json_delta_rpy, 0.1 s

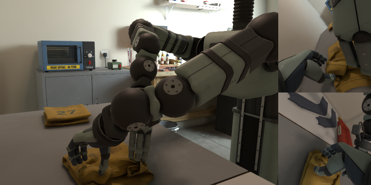R 524 106 65, 1 -16 -99, 50 85 -14, 45, tips 13 11 104, 18 69 105, 3 68 105, -10 69 102. L 646 101 60, 0 -22 -97, -40 89 -21, 45, tips 12 -11 105, 18 -68 105, 4 -68 105, -11 -69 102. Base. Camera 793 560 310, -49 -85 -19, -87 50 1

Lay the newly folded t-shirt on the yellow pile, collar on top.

{"right": {"position": {"x": 0.4, "y": -2.7, "z": 3.8}, "rotation": {"roll": 1.3, "pitch": 0.0, "yaw": 0.0}}, "left": {"position": {"x": -0.4, "y": -2.1, "z": 4.7}, "rotation": {"roll": 1.3, "pitch": 0.1, "yaw": 0.1}}}
